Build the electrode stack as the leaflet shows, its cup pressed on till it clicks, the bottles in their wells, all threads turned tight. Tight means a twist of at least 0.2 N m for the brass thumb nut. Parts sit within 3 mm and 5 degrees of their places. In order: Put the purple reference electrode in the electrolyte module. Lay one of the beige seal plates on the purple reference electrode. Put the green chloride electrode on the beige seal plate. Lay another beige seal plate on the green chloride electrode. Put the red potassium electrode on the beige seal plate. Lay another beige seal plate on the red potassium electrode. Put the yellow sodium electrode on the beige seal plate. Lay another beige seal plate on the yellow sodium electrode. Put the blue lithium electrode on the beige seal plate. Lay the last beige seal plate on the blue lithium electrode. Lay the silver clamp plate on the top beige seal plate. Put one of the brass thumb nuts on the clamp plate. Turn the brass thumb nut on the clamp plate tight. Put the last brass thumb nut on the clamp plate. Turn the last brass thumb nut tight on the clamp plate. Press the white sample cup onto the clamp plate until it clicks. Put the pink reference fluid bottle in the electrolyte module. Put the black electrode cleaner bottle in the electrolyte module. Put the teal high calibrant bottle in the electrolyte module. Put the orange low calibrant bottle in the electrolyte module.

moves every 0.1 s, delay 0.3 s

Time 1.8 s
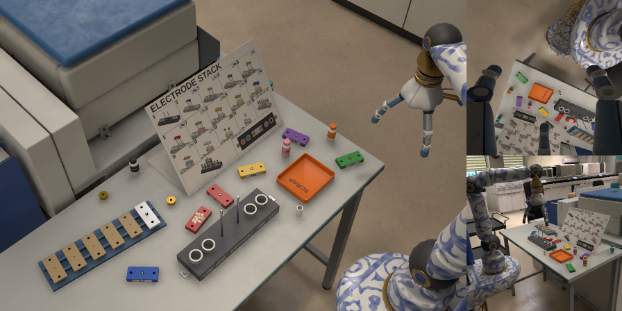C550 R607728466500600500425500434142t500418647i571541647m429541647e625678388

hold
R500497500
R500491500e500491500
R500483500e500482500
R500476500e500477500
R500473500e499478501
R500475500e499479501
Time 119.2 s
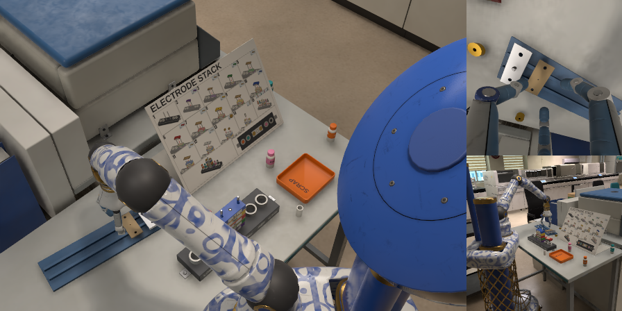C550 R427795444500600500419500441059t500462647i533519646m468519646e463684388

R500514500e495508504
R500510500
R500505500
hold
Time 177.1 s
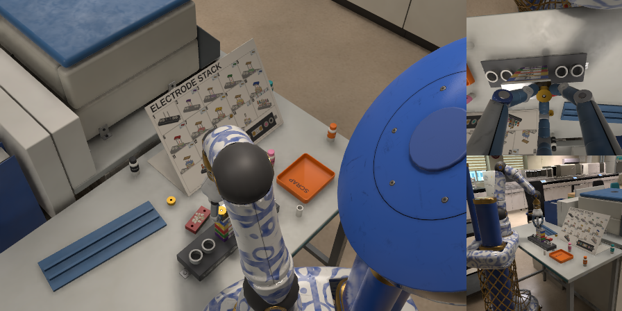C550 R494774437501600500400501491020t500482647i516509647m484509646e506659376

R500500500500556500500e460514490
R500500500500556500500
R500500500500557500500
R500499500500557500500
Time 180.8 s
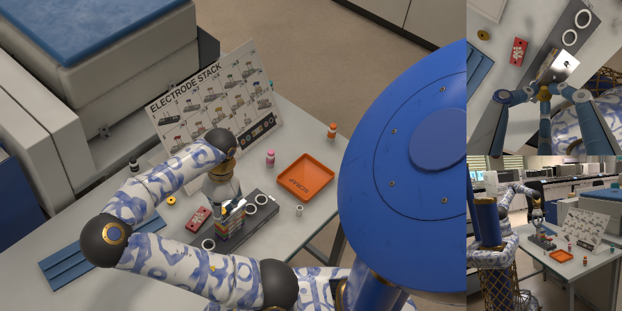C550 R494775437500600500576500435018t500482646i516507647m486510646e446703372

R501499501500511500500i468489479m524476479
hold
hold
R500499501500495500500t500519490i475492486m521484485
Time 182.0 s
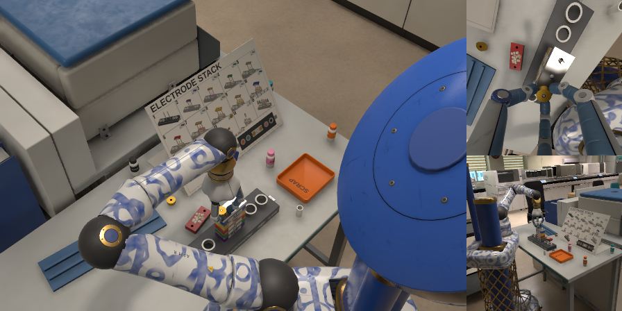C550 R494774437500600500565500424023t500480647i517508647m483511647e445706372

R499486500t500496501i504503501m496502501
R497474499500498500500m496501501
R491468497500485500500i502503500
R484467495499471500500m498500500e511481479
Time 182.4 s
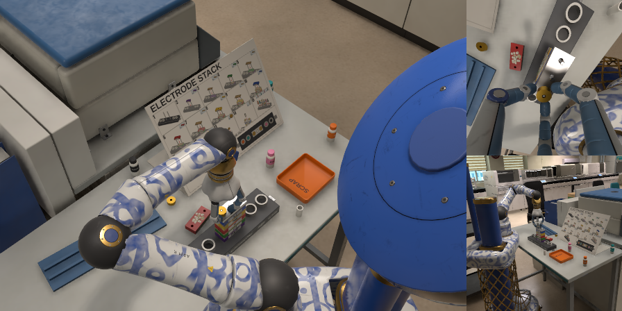C550 R494774437500600500565500424029t500477646i520510646m482513646e445706372

R479469493499464500500t500499500e512481474
R475474491499463500500m499500500e513482471
R470481489500463500500e514484470
R467487487500463501500e514488470
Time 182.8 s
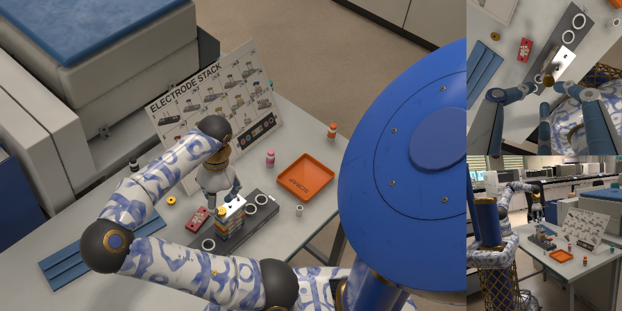C550 R490762436500600501579500439036t500474647i523513647m478514647e448700366

R465494486500462501500e513490472
R465501486499462500500
R466508486499463500500
R466513487500463501500
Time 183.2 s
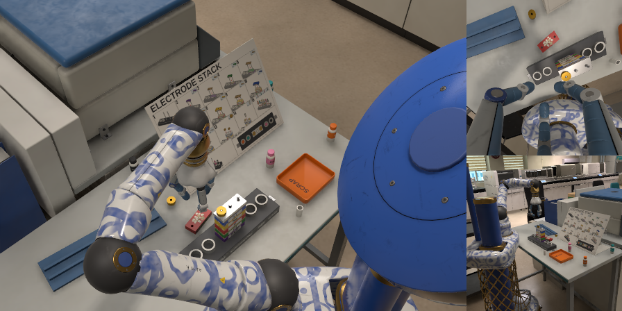C550 R478753431500600501599500489037t500473647i523514647m477513646e454694353

R467516489500463501500
R468519491500463501500e507496492
R470522495500463501500
R472524498500463500500
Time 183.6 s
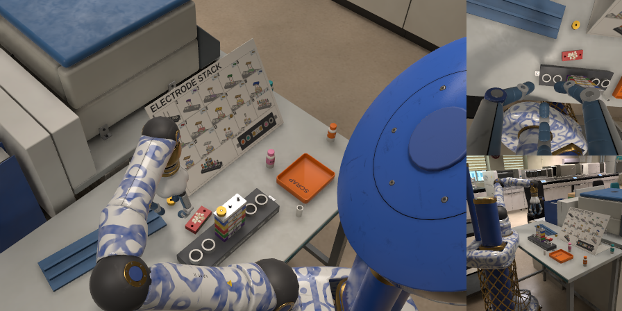C550 R464756425500600500591500542037t500473647i523514647m477513646e459690344

R475526504500463501500
R479528511500463501500e495498520
R486528520500463501500e492499527
R493526526500463501500e492499533
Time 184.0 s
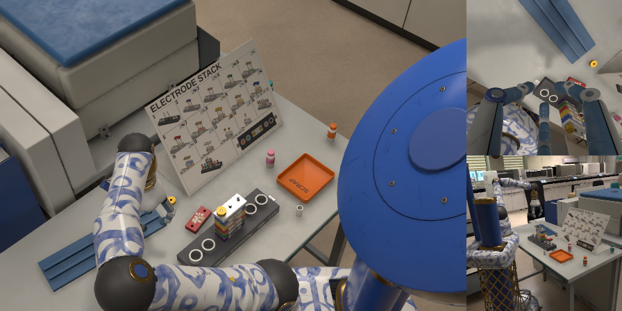C550 R451765422501600500555500583038t500473647i523514647m477513646e461689343

R500522531500463501500e494497537
R505519533500463501500e496498539
R508517535501463501500e498498539
R509515535501462501500e500500539
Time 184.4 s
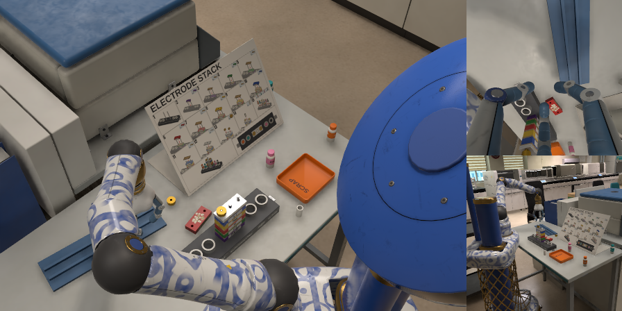C550 R444777429501600499504501600038t500473647i523514647m477513646e458688354

R511514535500462500500
R512513535500463500500
R513513534501463501500
R513513534501463501500e505504536
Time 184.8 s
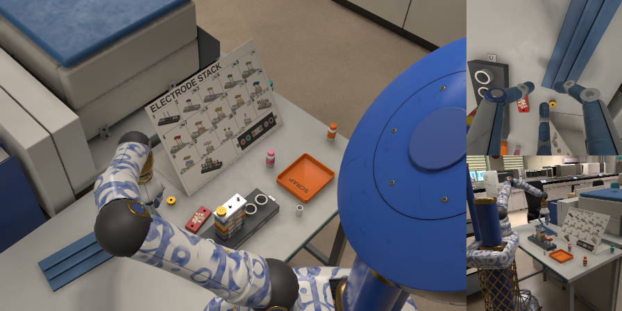C550 R447784443500600500452500588038t500473647i523514647m477513646e456688370

R514513533501463500500e505507535
R513515531500465500500e506508533
R511515525500476501500e505508527
R508513517501488500500
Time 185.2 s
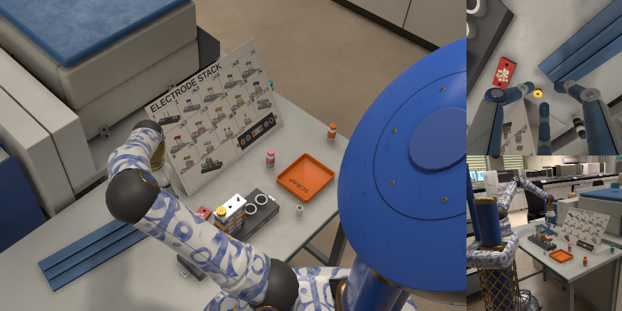C550 R452790458500600500413500550038t500473647i523514647m477513646e458689387

R505508509501496500500
hold
hold
hold
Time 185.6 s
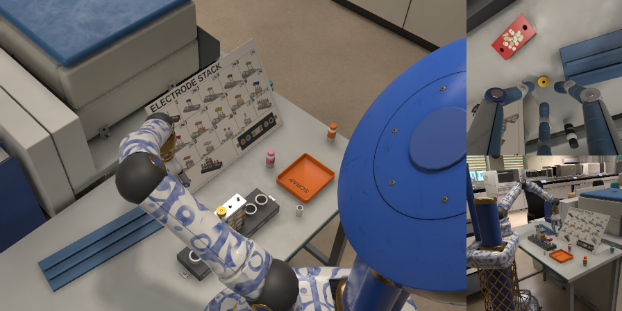C550 R456796469500600500401500516038t500473647i523514647m477513646e460693399

R499500499500497500500
R499501498500493500500
R499506498500489500500
R499512497500488500500
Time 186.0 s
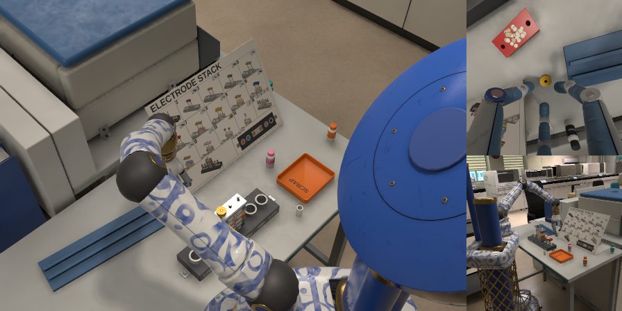C550 R457797469500600500401500515038t500473647i523514647m477513646e460693399

R499519498500492500500
R500522499500496500500
R500520500
R500514500
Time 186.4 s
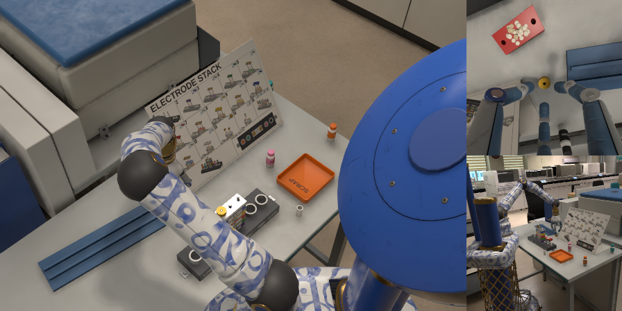C550 R456800468500600500400500502038t500473647i523514647m477513646e460693400

R501507500
hold
hold
Rt500503500i498499500m502499500
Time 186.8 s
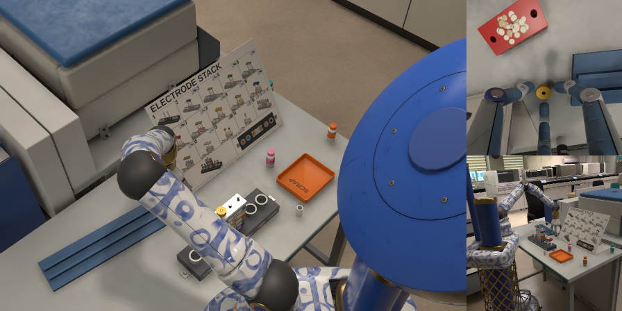C550 R456808468500600500400500498038t500473647i523514647m477513646e459697403

Rt500505500i496498500m504497500
Rt500505500i496498500
Rt500505500i496497500m504497500
Rt500505500i496497500m504498500
Rt500505500i496497500m504498500
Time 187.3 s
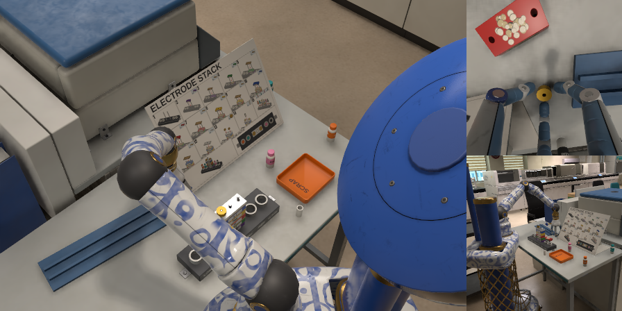C550 R456808468500600500400500498033t500476647i522513647m479512647e459697403

Rt500503500i496498500m505498500
Rt500503498i497498498m503498498
Rt500506497i493496496m507496496
Rt500509496i489494494m511494494
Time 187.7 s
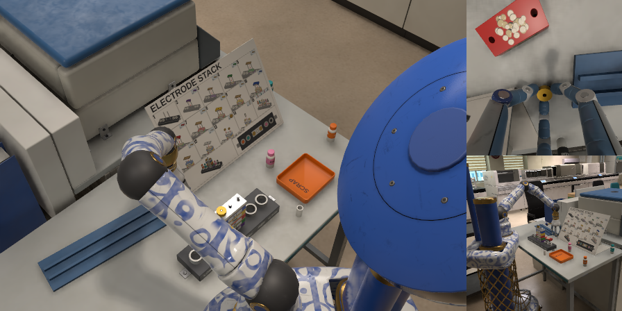C550 R456808468500600500400500498023t500481647i518510647m483510647e459697403

Rt500509496
hold
hold
R501488498
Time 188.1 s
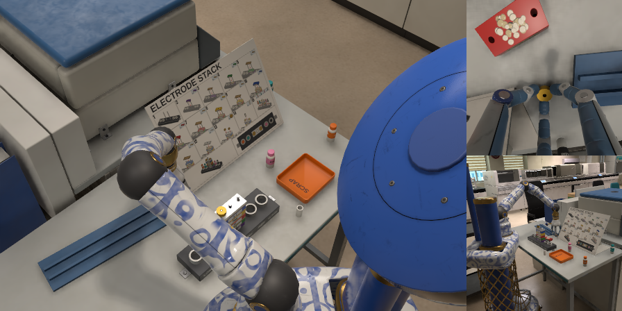C550 R456808468500600500400500498021t500482646i516510646m484509646e459697403

R503474496500498500500m511494495e504485488
R510463490500492500500e511475482
R517458484500487500500e519467479
R523457480500484500500
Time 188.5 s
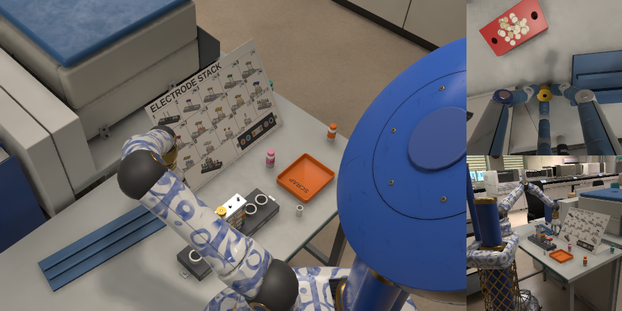C550 R456805468500600500400500498021t500483646i516510646m484509646e459696403

R526459479499484500500
R528460480499484499500
R530461482499483499500
R532461484499483499500e537472480
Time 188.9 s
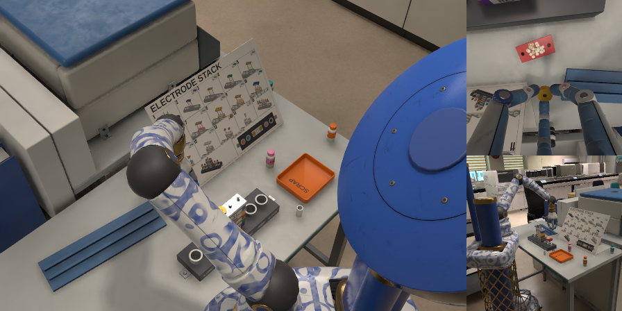C550 R464788461499600501402499479020t500483646i516510646m484509646e467683394

R535463487499483499500e540475481
R539467489500483499500e543478484
R544473490499483499500
R546485489499484499500
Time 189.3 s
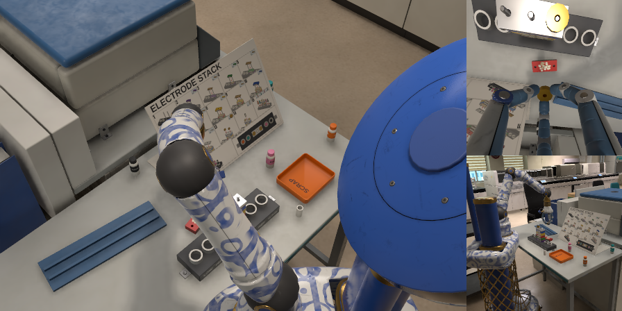C550 R477772454499600500410499457020t500483646i516510646m484509646e482669385

R545497489499485499500
R534508491500490499500
R520513495500495499500
R508510498i491493495
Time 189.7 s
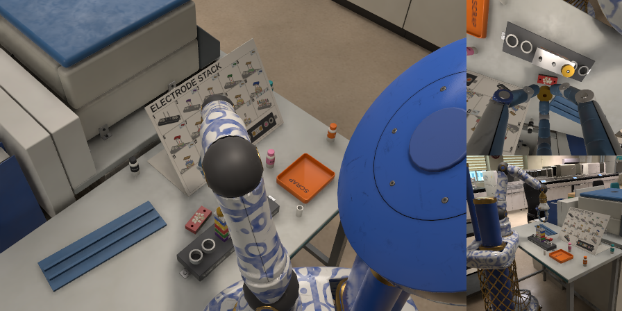C550 R495763450499600500422499437020t500483646i516510646m484509646e502661380

R502504500
hold
hold
R501501500
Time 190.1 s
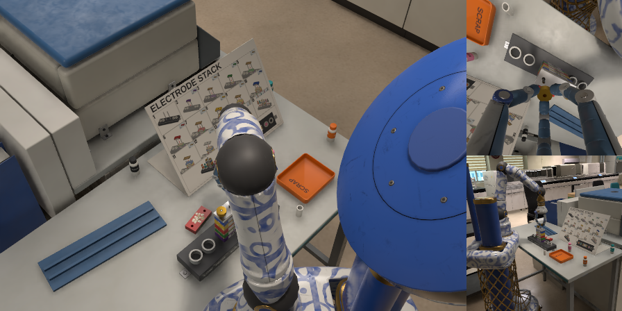C550 R502767448500600500427500432020t500483646i516510646m484509646e507659380

R503502500
R504502499
R504503499
R504504499
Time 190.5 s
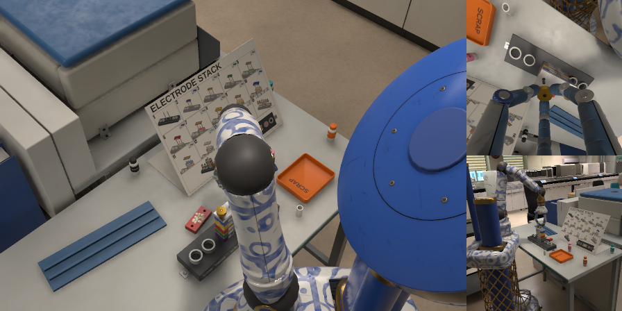C550 R503767448500600500427500432020t500483646i517509646m484509646e507660380

R503504500
R501504500
R500504500
R500504500
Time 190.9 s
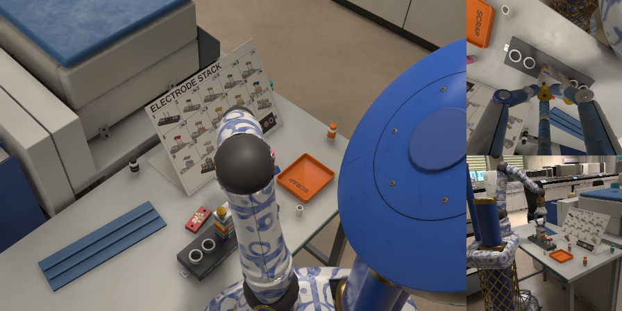C550 R504769448500600500427500432020t500483646i517509646m484509646e507660381

R500504500
R500504500
R500505500
R500505500
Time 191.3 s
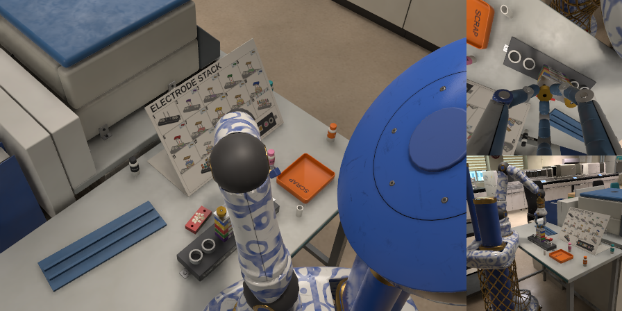C550 R505771448500600500427500432020t500483646i517509646m484509646e505660382

R500504500
hold
hold
hold
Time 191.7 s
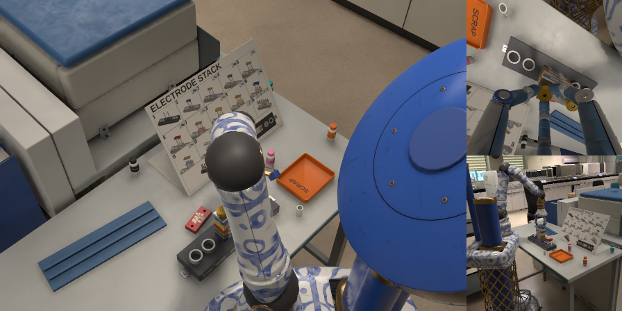C550 R505773448500600500427500432020t500482646i517509646m484509646e503661383

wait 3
Ri490494495m510493494
hold
R500500500500508500500
R500500500500519500500
R500500500500533500500
R501500499500546500500
R501500499500555500500
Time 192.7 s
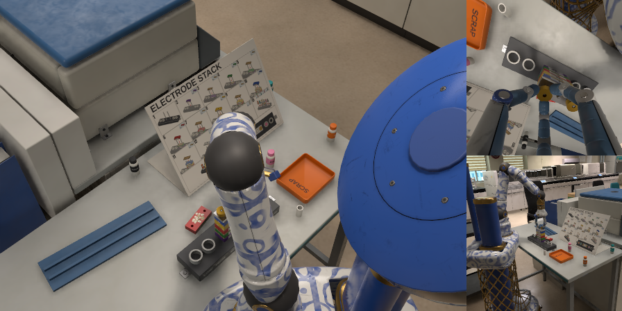C550 R505773448500600500424500435020t500482646i517509646m484509646e502661383

R501501499500557500500
R500501499500557500500
R500500499500557500500
R501500499500557500500
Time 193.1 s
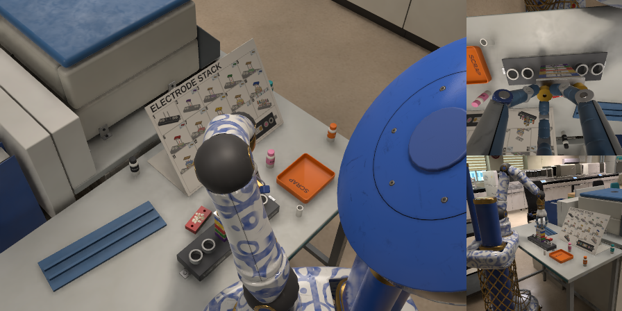C550 R505773448500600500400500490020t500482646i516509646m484509646e498662382

R500501499500557500500
R500501499500557500500
R500501499500557500500
R500501499500557500500
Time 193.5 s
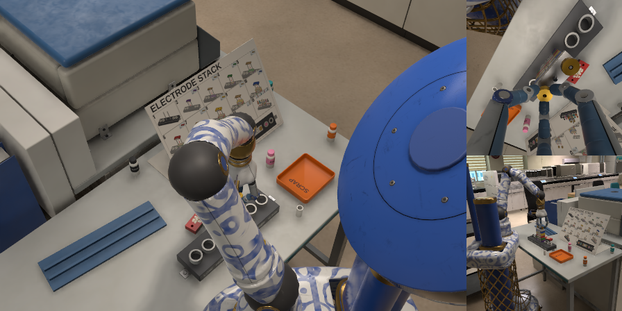C550 R505773447500600501426500567020t500483646i516509646m484509646e487666381

R500500499500557500500
R500500499500557500500
R500501499500557500500
R500500499500557500500
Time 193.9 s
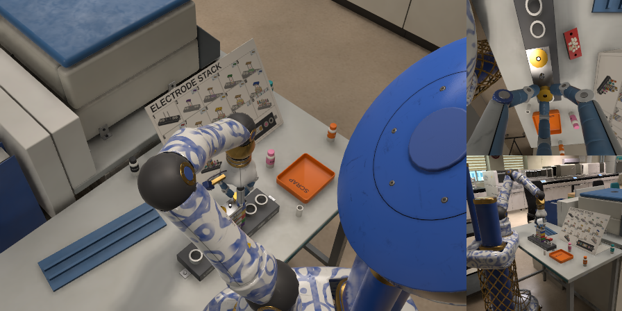C550 R505773447500600501499499600020t500483646i517509646m484509646e473674382

R500500499500557500500
R500501500500557500500
R500501500500557501500
R500501500500557500500t500507497i488495495m509493495
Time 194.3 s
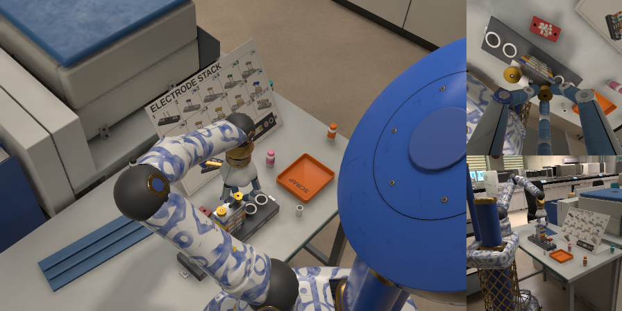C550 R504773447500600501573499569021t500483646i517509646m484509646e462684383

R500500500500557500500
R500500500500557500500
R500501500500558501500
R500501500500558500500
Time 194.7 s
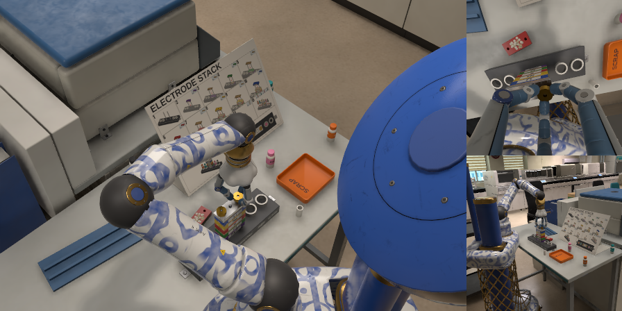C550 R504773447500600501600500493021t500483646i517509646m484509646e454694385

R500500500499557500500
R500500501499557500500
R501501501500557500500
R500501500500557500500
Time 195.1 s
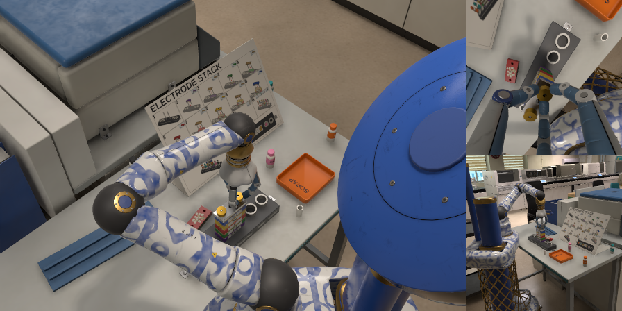C550 R504773447500600501562501421020t500482646i517509646m484509646e449704388

R500500500500557500500
R501500501500550500500
R501500500500539500500
R500500500500524501500
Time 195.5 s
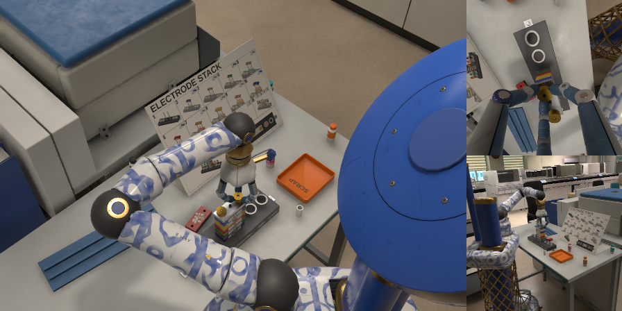C550 R504774448500600500484500401021t500482646i517509646m484509646e445713392

hold
R500500500500502500500
hold
Ri490495496m510495496e499504501
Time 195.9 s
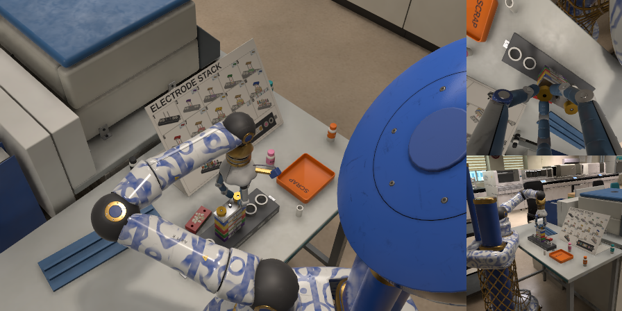C550 R504774448500600500433500426020t500482646i516509646m484509646e444718394

Rt500504498i495497498m505498498
R500500500500499500500t500499500i501500500m500499500
R500499500500489500500i501500500m499500500
R500497500500474500500t500498500i501501500m499501500
